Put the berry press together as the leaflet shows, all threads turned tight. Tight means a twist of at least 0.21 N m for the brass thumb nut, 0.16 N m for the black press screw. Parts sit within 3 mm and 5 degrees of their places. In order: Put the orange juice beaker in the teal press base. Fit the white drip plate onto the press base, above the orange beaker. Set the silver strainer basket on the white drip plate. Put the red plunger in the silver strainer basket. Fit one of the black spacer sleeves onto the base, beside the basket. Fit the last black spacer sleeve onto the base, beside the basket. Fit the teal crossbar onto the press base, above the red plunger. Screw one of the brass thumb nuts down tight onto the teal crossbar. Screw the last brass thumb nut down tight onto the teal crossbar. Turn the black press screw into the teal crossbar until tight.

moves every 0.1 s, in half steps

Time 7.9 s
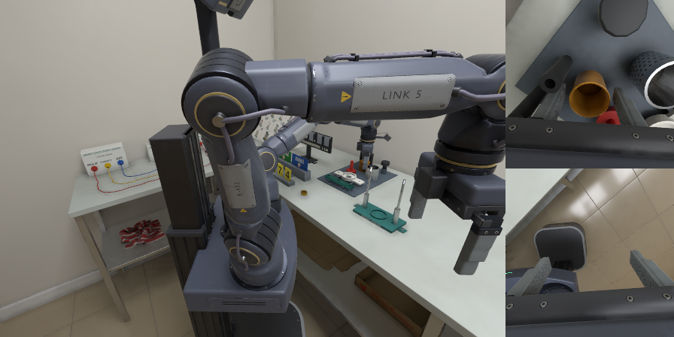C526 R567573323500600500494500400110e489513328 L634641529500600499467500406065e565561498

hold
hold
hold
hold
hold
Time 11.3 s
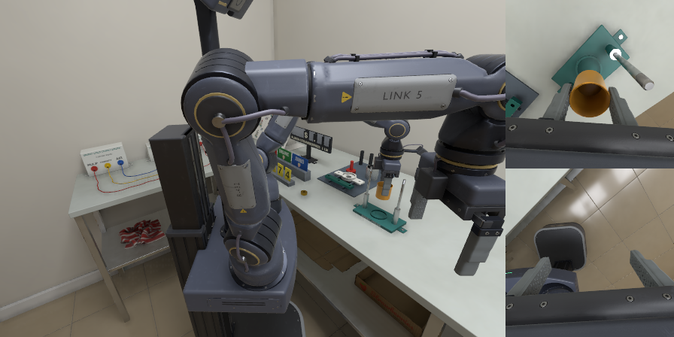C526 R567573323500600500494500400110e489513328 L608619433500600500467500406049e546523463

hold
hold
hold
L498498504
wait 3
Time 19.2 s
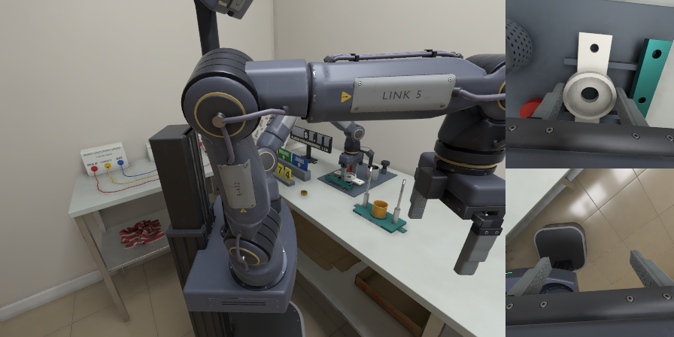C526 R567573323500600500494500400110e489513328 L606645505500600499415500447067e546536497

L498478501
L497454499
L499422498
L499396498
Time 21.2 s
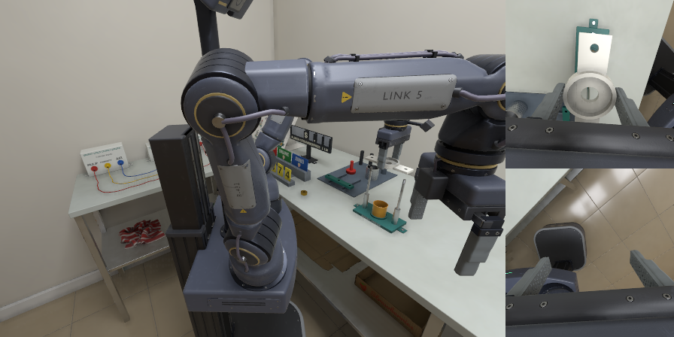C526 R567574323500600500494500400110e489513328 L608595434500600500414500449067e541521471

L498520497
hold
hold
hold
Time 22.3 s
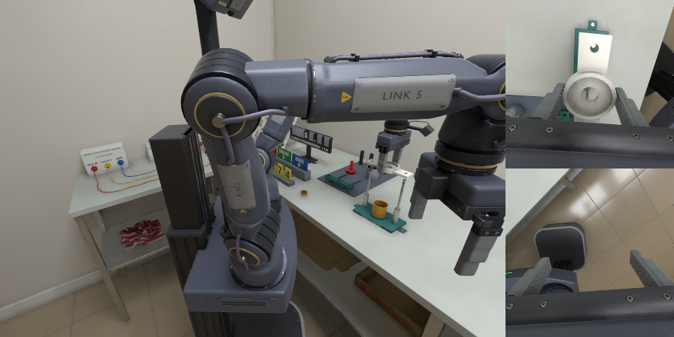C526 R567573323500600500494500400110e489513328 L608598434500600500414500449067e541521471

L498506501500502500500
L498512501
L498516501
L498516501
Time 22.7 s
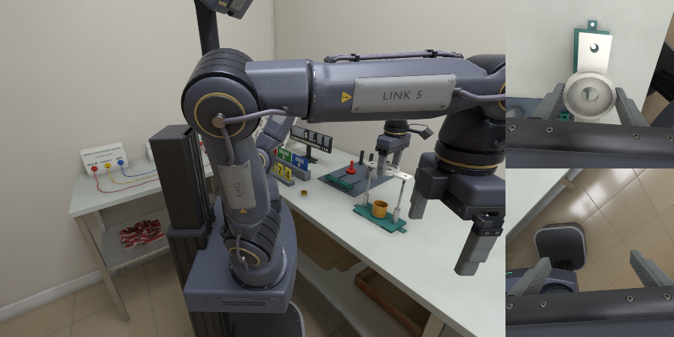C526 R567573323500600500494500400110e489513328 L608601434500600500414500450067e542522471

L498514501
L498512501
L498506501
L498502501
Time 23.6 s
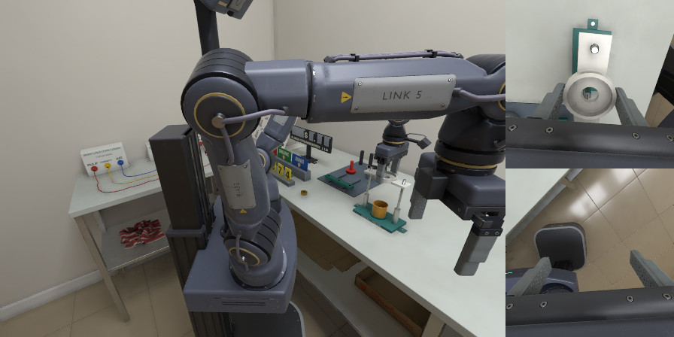C526 R567573323500600500494500400110e489513328 L609609434500600500414500450067e544523471

L498576501
L498584501
L498580501
L498564501
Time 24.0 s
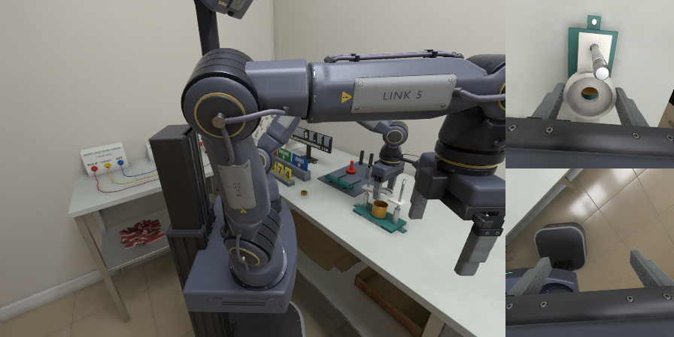C526 R567573323500600500494500400110e489513328 L609627434500600500414500450067e550527470

L497544499
L497520499
L497506502
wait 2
L498500501500500500510
L498500501500500500509
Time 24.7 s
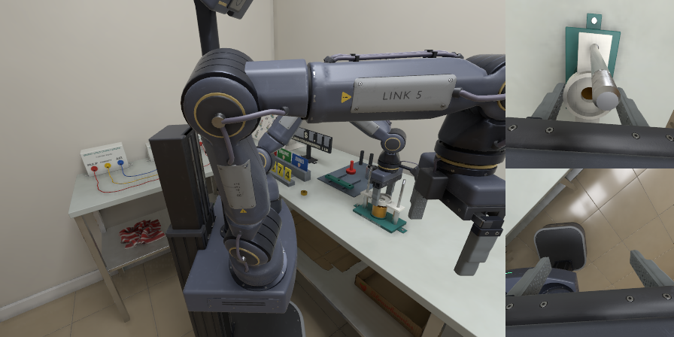C526 R567573323500600500494500400110e489513328 L608631434500600500414500450067e553529469

hold
hold
hold
hold
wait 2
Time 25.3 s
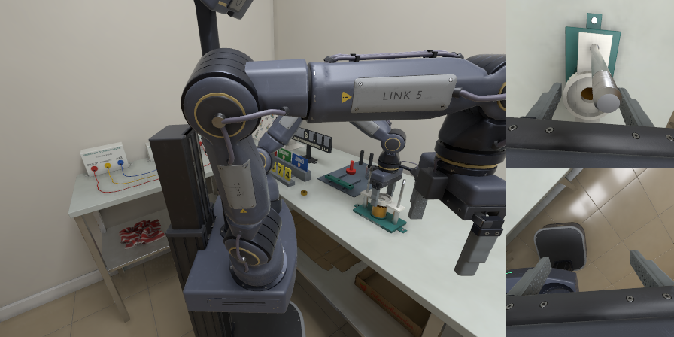C526 R567573323500600500494500400110e489513328 L608631434500600500414500450076e553529469

L500476500
L500450500
L498416501
L497396502
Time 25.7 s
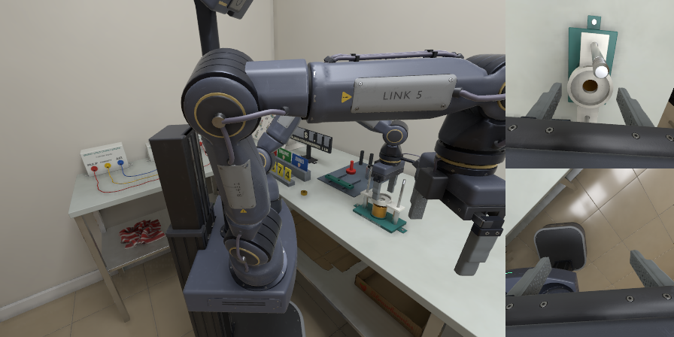C526 R567573323500600500494500400110e489513328 L608622434500600500414500449076e549526470

L498384501
L499386505500500500493
L504406519
L511430535
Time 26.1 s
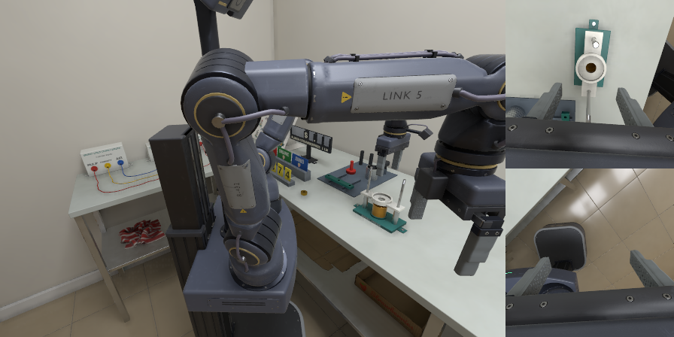C526 R567573323500600500494500400110e489513328 L609599435500600500414500450069e542522472

L517464557
L524490574
L530520591
L535542605
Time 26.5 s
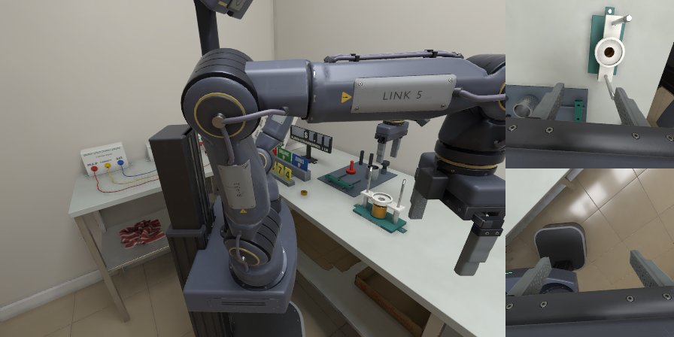C526 R567573323500600500494500400110e489513328 L614596450500600500414500450069e541523476

L537554613
L539558616
L536556615
L536558615
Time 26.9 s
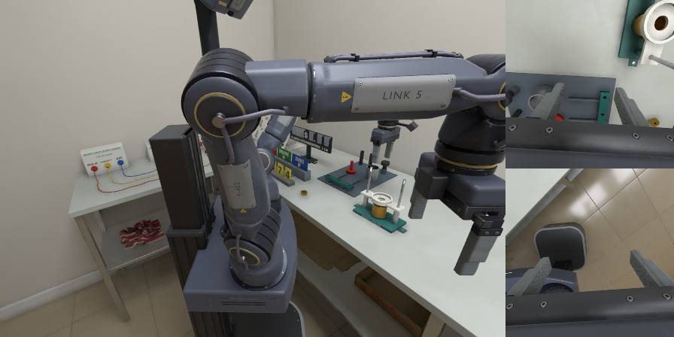C526 R567573323500600500494500400110e489513328 L622608473500600499414499450069e547529483

L538558614
L538558614
L537556613
L535556605
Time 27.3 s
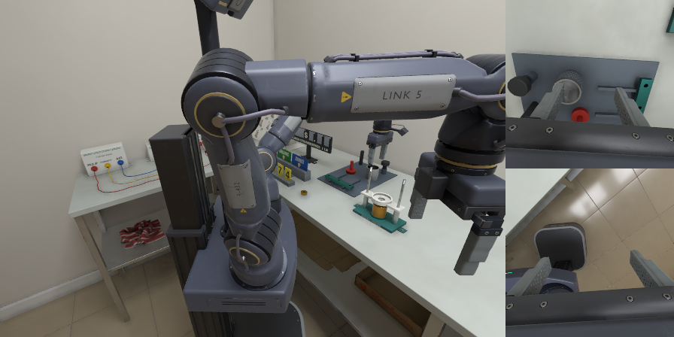C526 R567573323500600500494500400110e489513328 L631620498500600499414499450069e556540490

L524550569
L510540533
L502520508
L500506500502498499500
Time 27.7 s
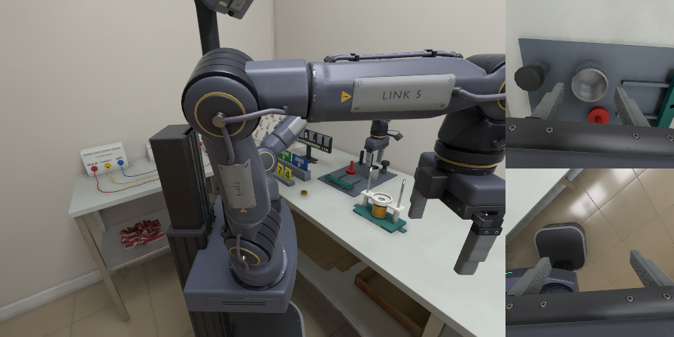C526 R567573323500600500494500400110e489513328 L634629508500600499414500450069e560548494

hold
hold
hold
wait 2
L498496497
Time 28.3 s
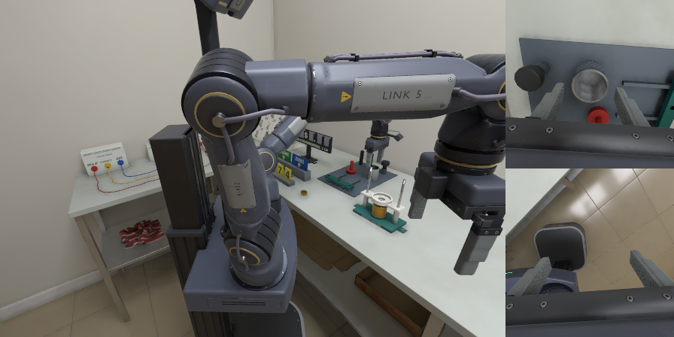C526 R567573323500600500494500400110e489513328 L634629507500600500414500449069e560548493

hold
hold
hold
L497510499
L496520500
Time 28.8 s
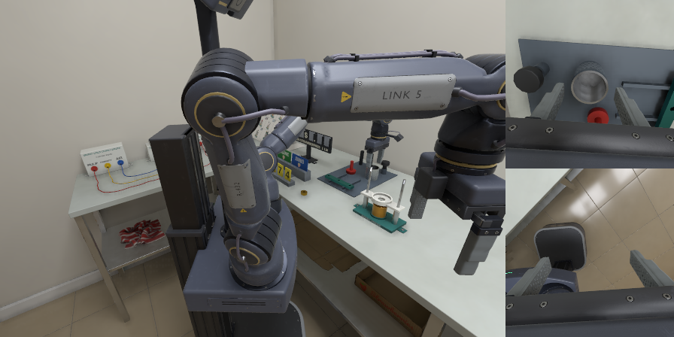C526 R567573323500600500494500400110e489513328 L634630507500600500414500449069e560548493

L496532500
L498534501
L498532501
L498528501
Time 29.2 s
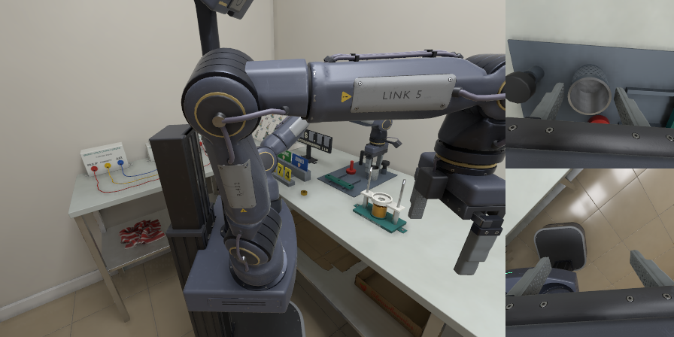C526 R567573323500600500494500400110e489513328 L634636507500600500414500449069e562550494

L497516499
hold
hold
L497498499500500500481
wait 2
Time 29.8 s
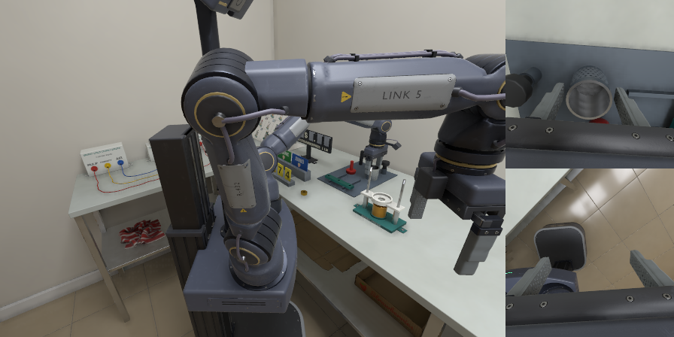C526 R567573323500600500494500400110e489513328 L634639507500600500414500449069e562551494

hold
hold
hold
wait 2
L496472493
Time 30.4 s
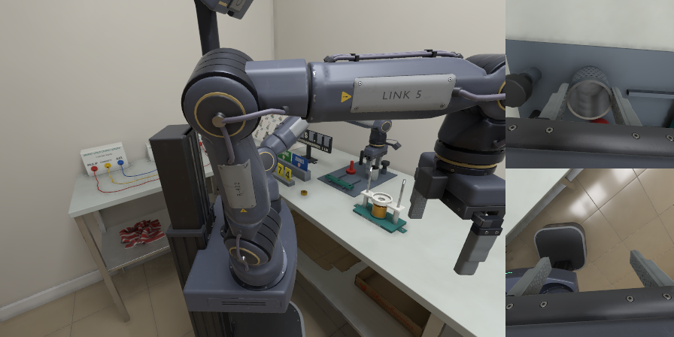C526 R567573323500600500494500400110e489513328 L634639507500600500414500449056e562551494

L493444481
L482422448
L467418415
L461416396
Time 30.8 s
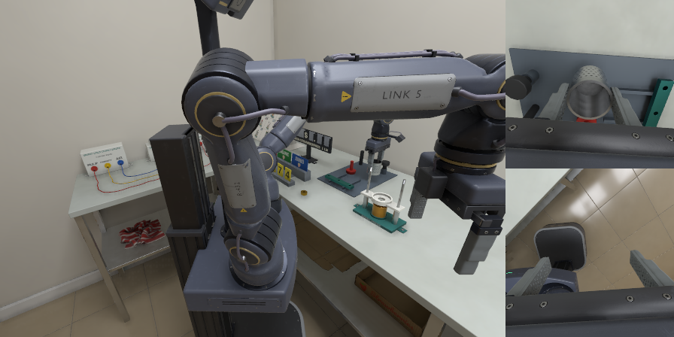C526 R567573323500600500494500400110e489513328 L630625497500600500414500449056e556541490

L461418391
L460418389
L462420393
L462420393
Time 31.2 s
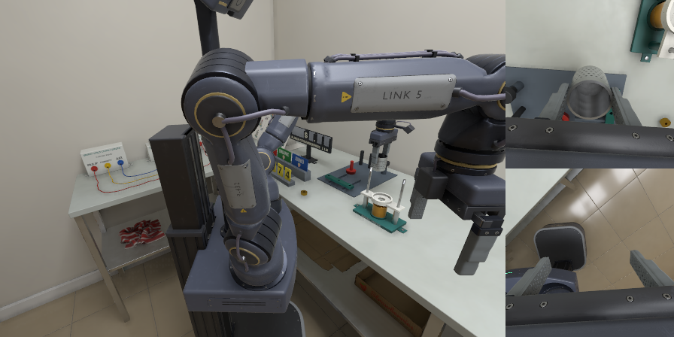C526 R567573323500600500494500400110e489513328 L623610477500600500414500449056e547529482

L462422393
L460420394
L460420394
L462428397
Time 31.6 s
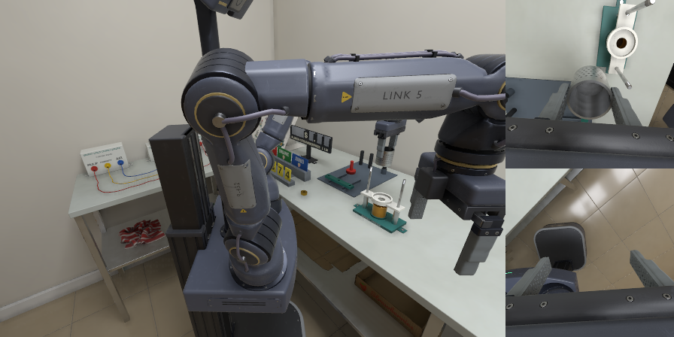C526 R567573323500600500494500400110e489513328 L615594455500600500414500449056e541522476

L467442406
L472472424
L479510447
L488552470
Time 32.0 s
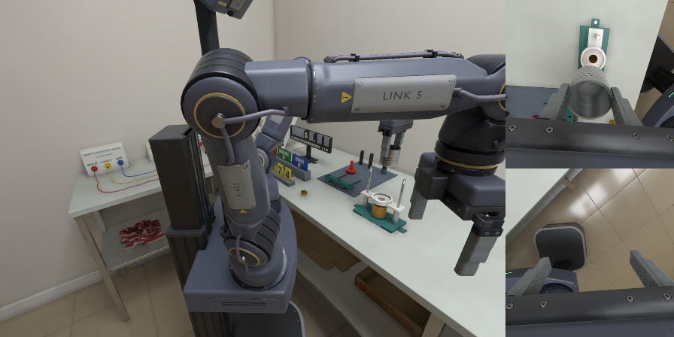C526 R567574323500600500494500400110e489513328 L609586435500600500414500449056e539520471

L495578487
L497578499
L497560502
L497530502
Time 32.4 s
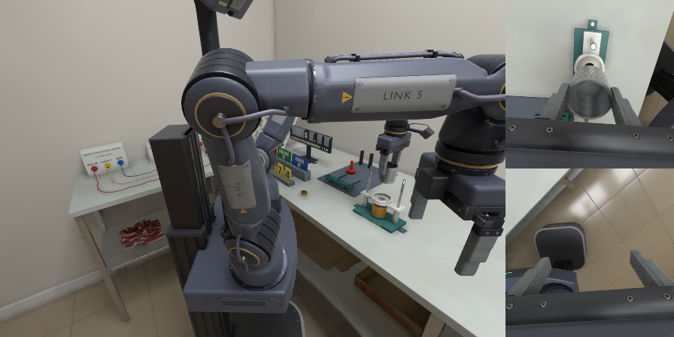C526 R567574323500600500494500400110e489513328 L608601434500600500414500449056e542522470

hold
hold
L497498499
hold
L498506501
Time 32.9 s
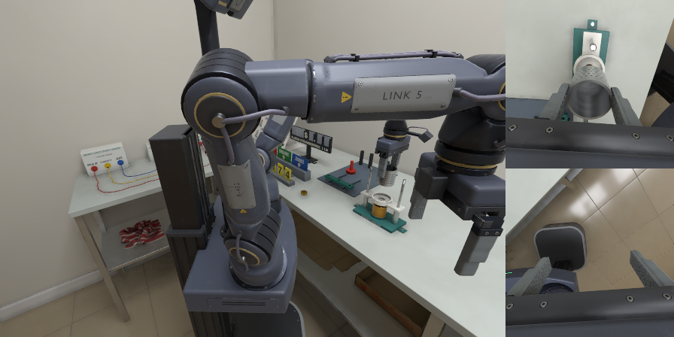C526 R567573323500600500494500400110e489513328 L608603433500600500414500449056e542522470

L498522501
L498538501
L498544501
L498544501
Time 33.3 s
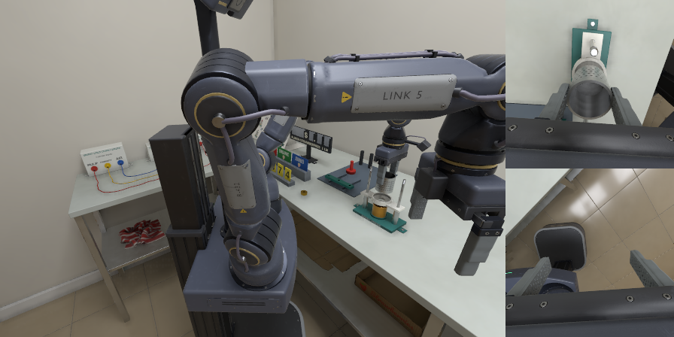C526 R567573323500600500494500400110e489513328 L608611433500600500414500449056e545523470

L497540502
L498532504
L499524503
L498516501
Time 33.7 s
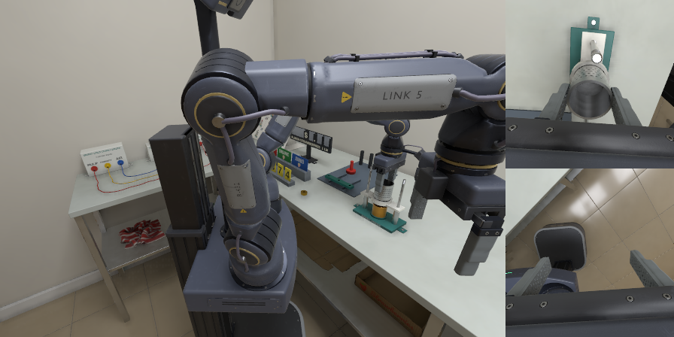C526 R567573323500600500494500400110e489513328 L608617434500600500414500449056e547525469

L497514499
L497512499
L498506501
hold
hold
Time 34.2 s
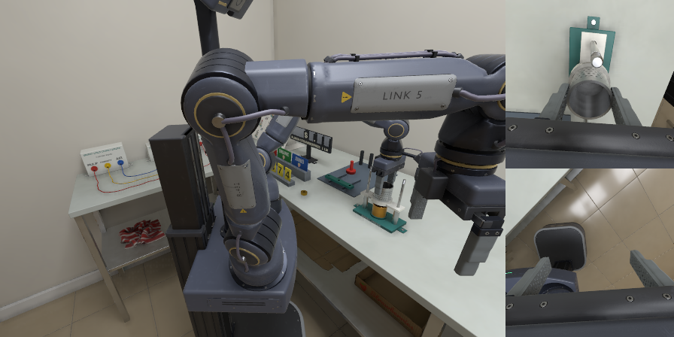C526 R567573323500600500494500400110e489513328 L608620434500600500414500449056e548525469

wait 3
L497500502
hold
hold
L499500503500502500510
L499500503500502500508
hold
